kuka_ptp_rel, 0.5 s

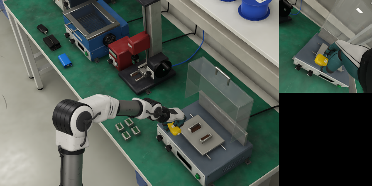R joints 37 29 -37 109 7 13 20, 499 -682 170, 0 0 -100, -1 -100 0, 36, tips 15 21 124, 23 71 125, 6 71 125, -10 43 56. Camera -471 16 1701, 58 -33 -74, -56 -83 -7

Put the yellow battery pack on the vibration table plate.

PTP_REL {A1 18.55, A2 5.19, A3 11.94, A4 -12.07, A5 2.85, A6 3.24, A7 -9.76}
GRIP(21.0)
